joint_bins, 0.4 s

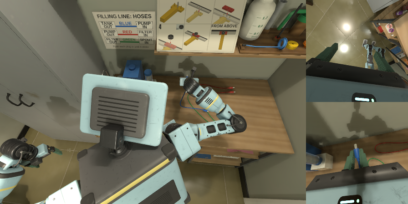R joints 148 117 -107 138 -133 81 -125, 364 -568 229, 64 -46 -62, -59 -81 0, 15. L joints 123 83 -76 131 -73 107 -129, 328 371 237, 0 0 -100, 0 -100 0, 110. Torso joints 434. Base. Camera -120 -61 1030, 48 -23 -85, -52 -85 -6

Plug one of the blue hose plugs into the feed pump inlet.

126 122 125 131 126 131 137 0 128 128 128 128 128 128 128 255 128 128 128 128
